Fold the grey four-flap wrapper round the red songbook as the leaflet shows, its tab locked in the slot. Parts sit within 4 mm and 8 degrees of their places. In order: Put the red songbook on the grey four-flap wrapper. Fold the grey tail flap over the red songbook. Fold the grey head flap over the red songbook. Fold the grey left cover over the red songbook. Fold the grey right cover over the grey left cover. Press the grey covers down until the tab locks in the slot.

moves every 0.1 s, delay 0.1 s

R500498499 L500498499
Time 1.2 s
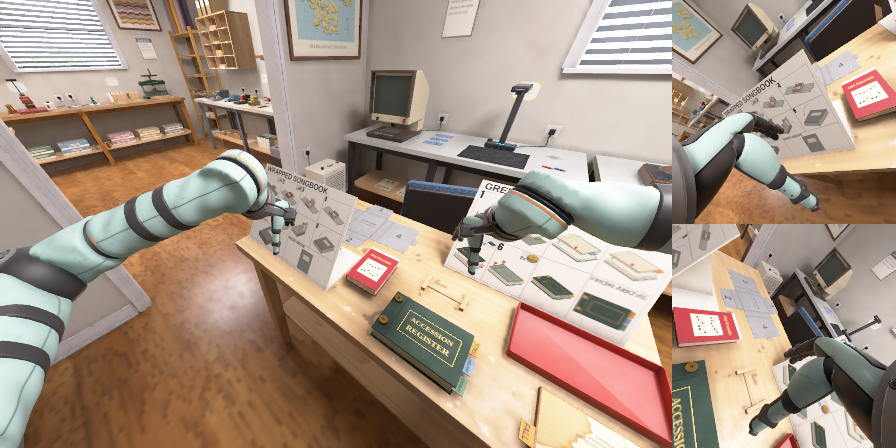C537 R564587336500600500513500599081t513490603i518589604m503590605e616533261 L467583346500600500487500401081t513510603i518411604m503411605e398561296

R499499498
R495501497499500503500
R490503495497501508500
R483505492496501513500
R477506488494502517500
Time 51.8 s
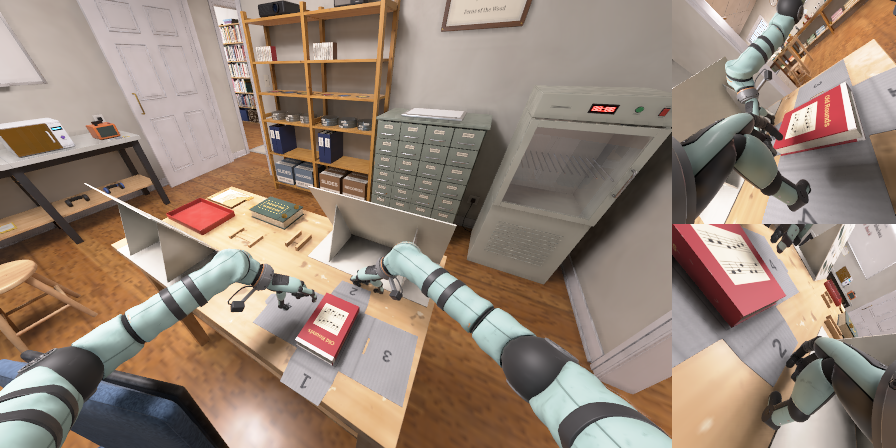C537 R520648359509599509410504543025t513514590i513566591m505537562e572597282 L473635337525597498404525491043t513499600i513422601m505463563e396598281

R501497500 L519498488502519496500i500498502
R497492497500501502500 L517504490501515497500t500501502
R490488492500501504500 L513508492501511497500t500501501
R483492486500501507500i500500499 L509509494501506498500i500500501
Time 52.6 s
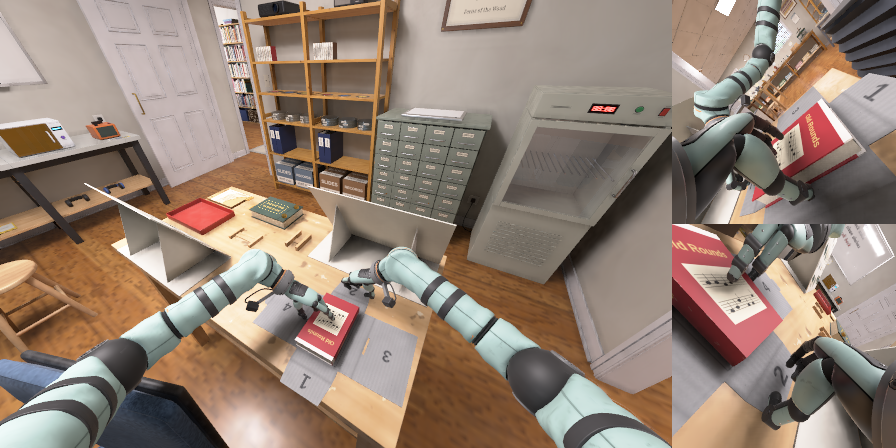C537 R512645353498600509411494545025t513514590i513565591m505537562e574601279 L484639331532594491409533525049t513502604i512419605m505463563e406603285

hold
R501498498
hold
hold
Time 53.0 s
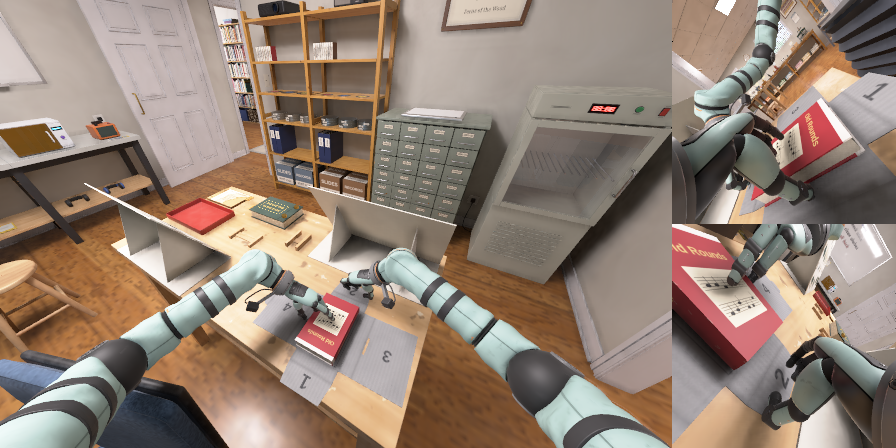C537 R511645353497600509411493545025t513514590i513566591m505537562e574601279 L484639331531595491409533525049t513502604i512419605m505463563e406603285

R501503498 L502499497
R501507497 L504499495
R501506497 L504498495
R501503498 L504498497
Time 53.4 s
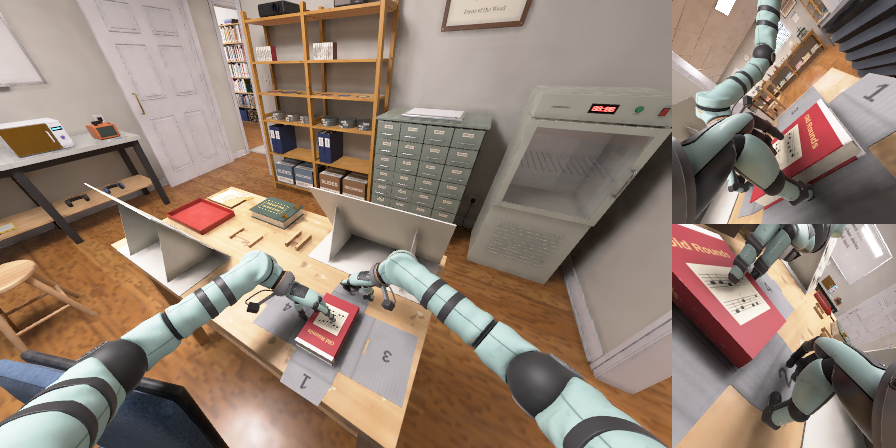C537 R511647353497600509411493545025t513514590i513566591m505537562e574602279 L485640330531595491409533525049t513502604i512419605m505463563e406603285

L504499497
R500501499 L504499498
Rt501499501 L503498498
L503498498
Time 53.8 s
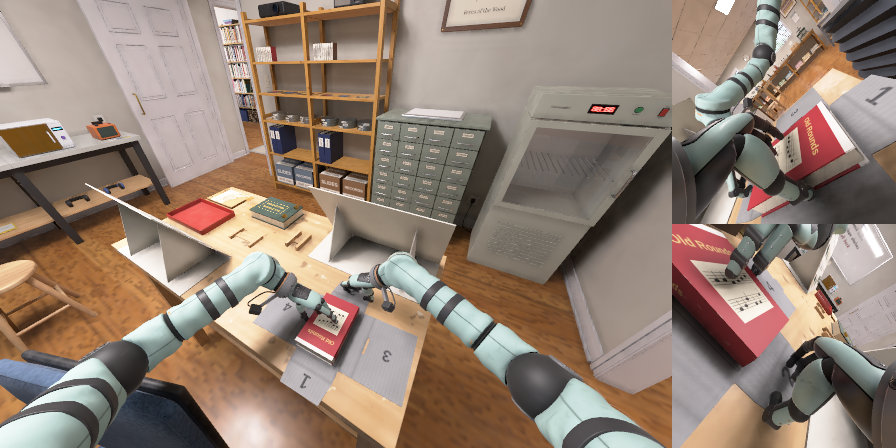C537 R511648353497600509411493545025t513514590i513566591m505537562e573602279 L486640329531595491409533525049t513503604i512419605m505463563e407604285

L503499498t500499500
Rt501499501 L503499498
L503498498
Rt501498501 L503498498
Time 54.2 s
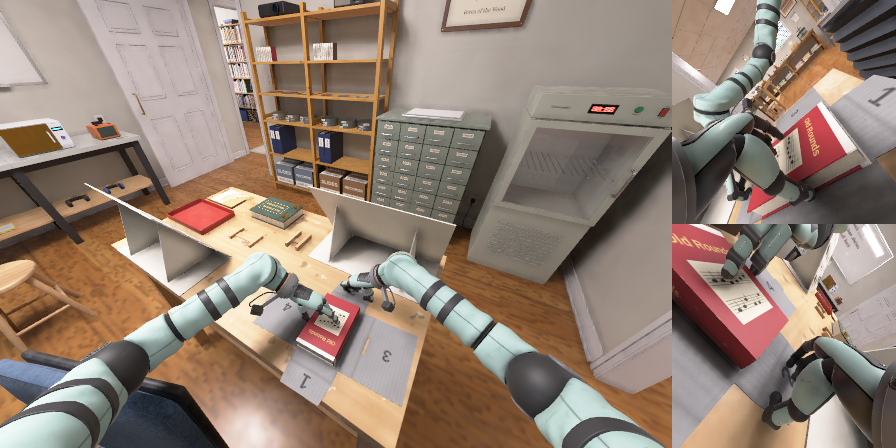C537 R511648353497600509411493545025t513514590i513566591m505537562e573602279 L487640329531595491409532525049t513503604i512419605m505463563e407604285

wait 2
Rt502499501 Lt500498501
Rt502499501
hold
R501498498 L499497500t500498500
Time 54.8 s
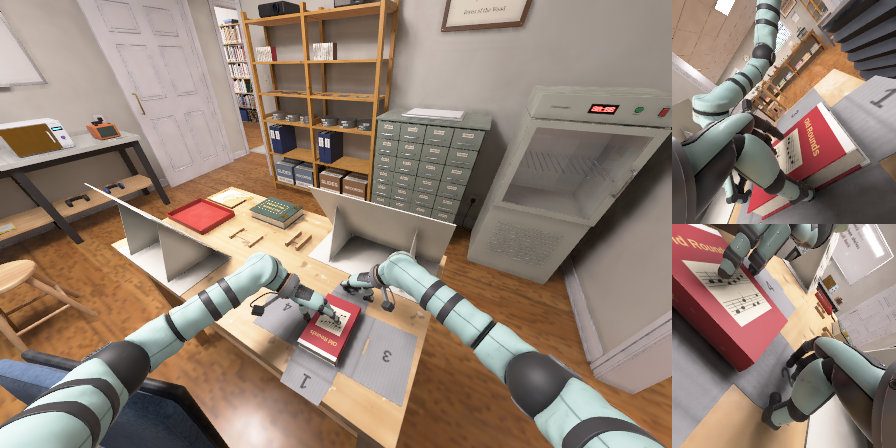C537 R511648353497600509411493545025t513513590i513566591m505537562e573602279 L488639328531595491409533525049t513503604i512419605m505463563e407604285

R501494499 L497496501i500501499
R501494500500499500500 L498494501t500495501i500505501m500500499
R502495501t499500500 L500492499t500490501i500511501m500500497
R503496504500499499500 L500489498t500501499i500500498m499500500
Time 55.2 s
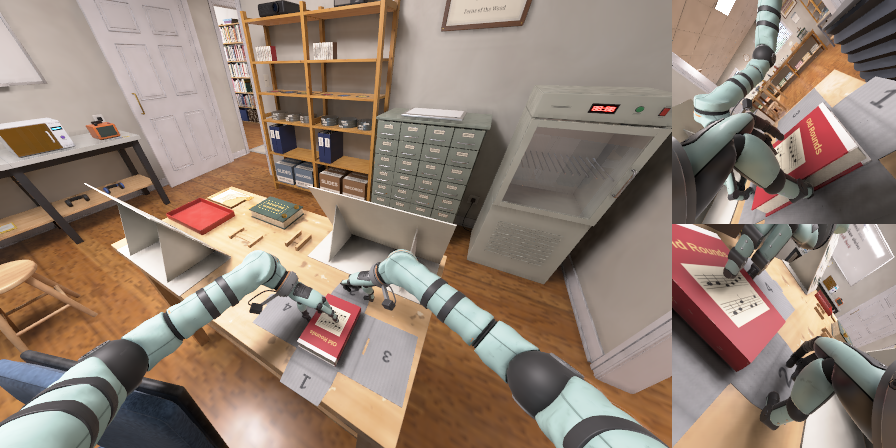C537 R512647353497600509411494544026t515512591i513566591m505537562e574601279 L487638329531595491409533525045t513500604i512422605m505463562e406603285

R504496506499498497500t499501499 L500486498501500501500t500502497i500501493m500500501
R505496508499497497500 L499488497502500503500t500506499
R506496510499497497500 L499491495504501505500t500496500i500502500m501500500
R506495510498497496500 L498495492506502508500t501483498i501512501m500500498
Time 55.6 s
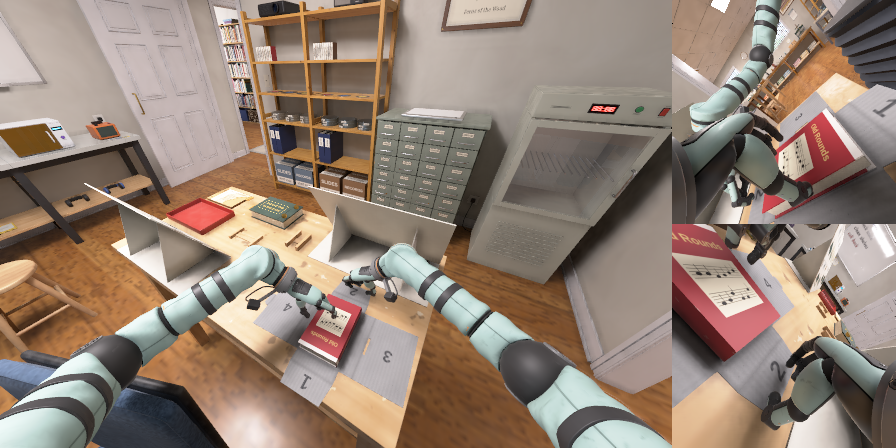C537 R514646356501600507409498541025t514513590i513566591m505537562e571598281 L486633328528596493408529525044t513501603i512425599m505463562e405601286

R506496509498497496500 L497499489507502510500t500497495i500503494m500500501
R505498507499497497500 L497501488507502511500t500497489i500500494m500500501
R504499506500498498500 L498500489508502512500t499504492i500496494m500500501
R503499504500499499500 L498500489508502512500t499500494i500501495
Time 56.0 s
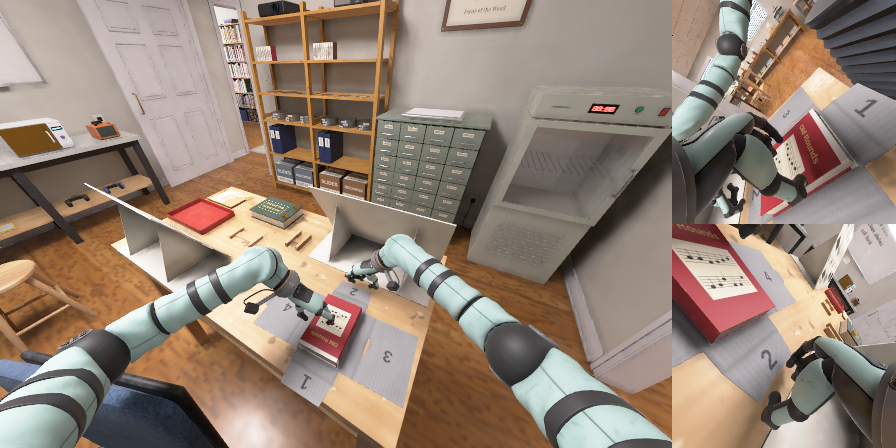C537 R516645361505600505407503537025t514513590i513566591m505537562e566593285 L485634324513599503405511530034t513493597i513429596m505463563e402597286

R503500501500499499500 L498501488507502511500t500498496
R501500499 L498504489507502510500t500496496i500504497
R500500499 L498506490506502509500i500503499
R501503499 L499508493504501507500t500496499
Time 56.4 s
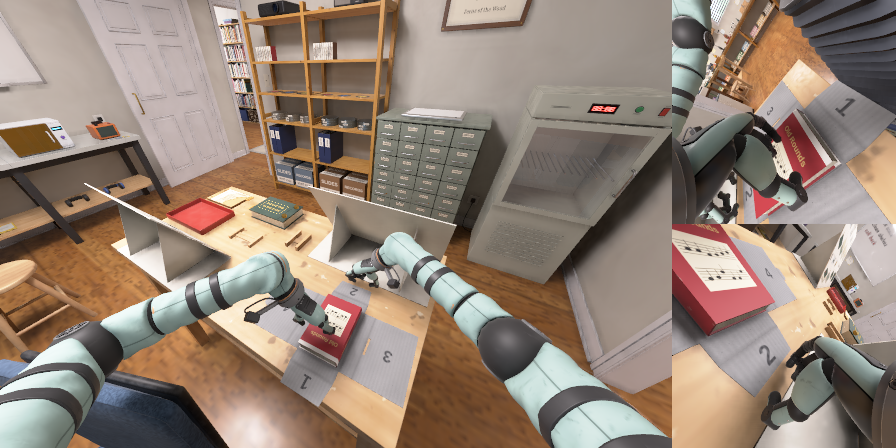C537 R516646362506600505407504536025t514513590i513566591m505537562e563591287 L483636320497599515406492533030t513490591i513432591m505463562e401594288

R501505498 L500510496502500504500t500496499i501505499m500500499
R500504497 L500510498t500493499i501508498m500500497
R500502496 L500509498t500499500i500501500m500500501
R499500494 L500505498i499497501m500500501
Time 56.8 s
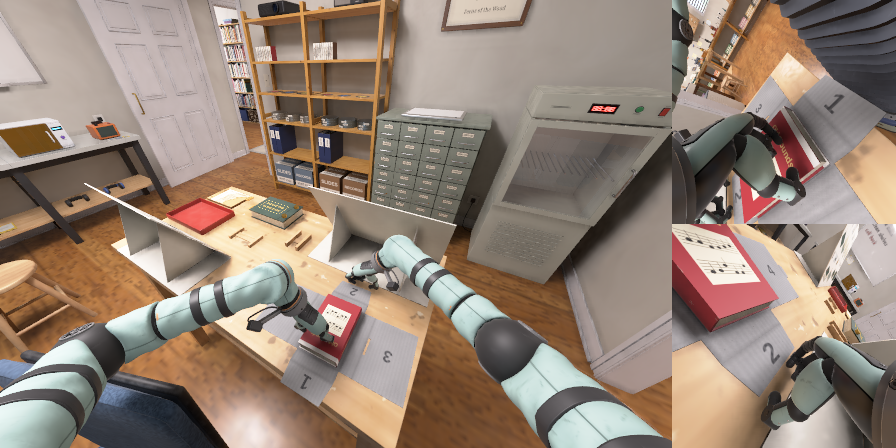C537 R516648362506600505407504536025t514513590i513565591m505537562e562592286 L482640319492598517407486533021t513485590i514439590m505463561e401595288

R498500492
R498500493 L501500499
Ri500500501 Li499495502
hold
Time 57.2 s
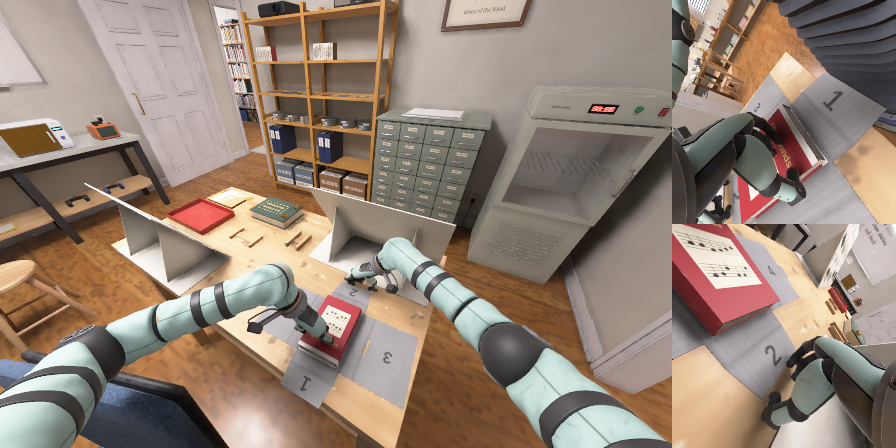C537 R516648360506600505407504537025t514513590i513565591m505537562e563593286 L482641319492598517407487533024t513486591i514437590m505463562e401596287

Li499495502
Li499494503
Ri500501501
Ri500501502 L501500499501500501500i499494503
R499500495 Li499493503
R499499494500498500500
R499499495501496502500 Li498493503
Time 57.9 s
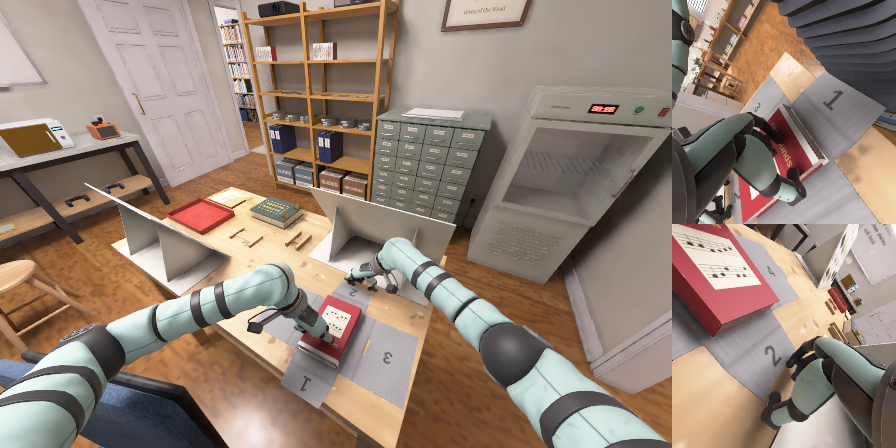C537 R516648360506600505407504537025t514513590i513565592m505537562e564594285 L482641319492598518407486534024t513486591i514436591m505463562e401596287

R499498497502494504500 Li498493503
R499497497504493508500 L500501500i498493503
R499496496506493512500
R499495495509497517500i500500499
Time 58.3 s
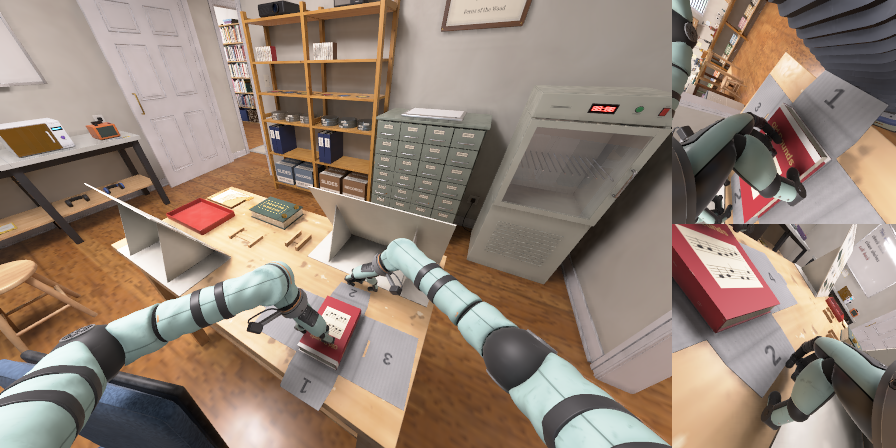C537 R515648360498600509405496530025t514513590i513566593m505537562e565595284 L482641319492598518407486534025t513486591i513435591m505463562e401596287

R499494493509504520500
R499495491504514517500
R498497490498522512500
R496498491495524508500
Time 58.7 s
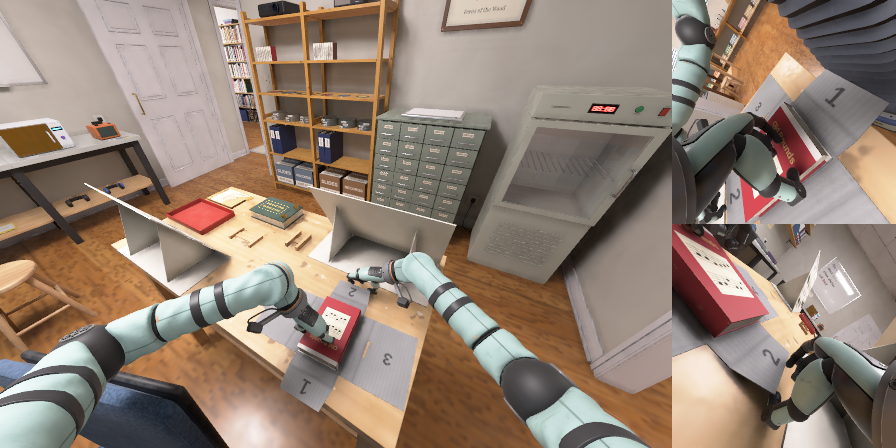C537 R514646359475595520412469536026t514513590i513566592m505537562e573606276 L482641319492598518407486534025t513486591i513434591m505463562e401596287

R496499492494522506500i501499499
R496499494496514504500e505506493
R497499496498506502500i501498499
Rt501502500i501497499
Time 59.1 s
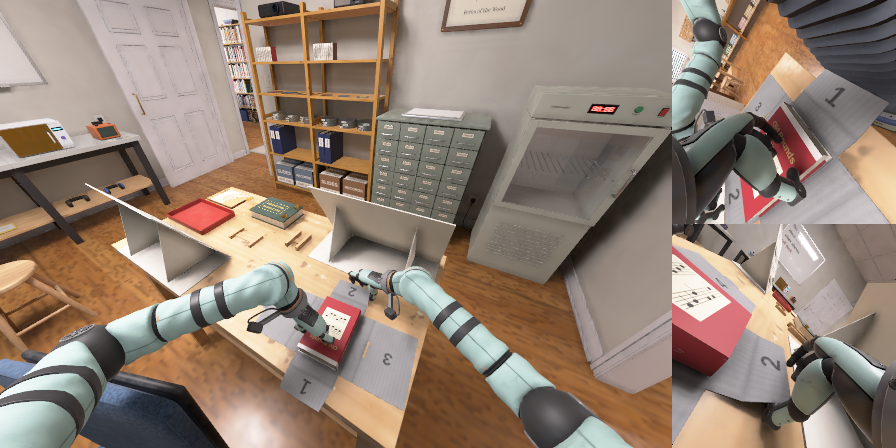C537 R513645357473594521431466564026t513513590i513568591m505537562e577611270 L482641319492598518407486534025t513486591i513434591m505463562e401596288

Rt501505500i501494499m500500498
Rt501508499i501490498m500500497
Rt501509499i501489498
R499497497500500499500m500500498
